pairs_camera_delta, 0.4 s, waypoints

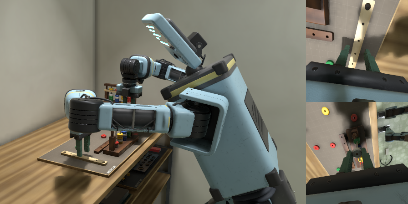R -114 40 1374, -5 96 26, 94 14 -32, 25. L -286 202 1205, -5 96 26, -39 22 -90, 40. Base. Camera 573, 5 -96 -26

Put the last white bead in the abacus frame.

R: position x=-2 y=+25 z=+7 rotation rx=+0.0 ry=+0.0 rz=-0.1 grip=-25 | L: position x=+0 y=+0 z=+0 rotation rx=+0.0 ry=+0.2 rz=+0.1 | base forward=+0 left=+0 turn_left=+0.0
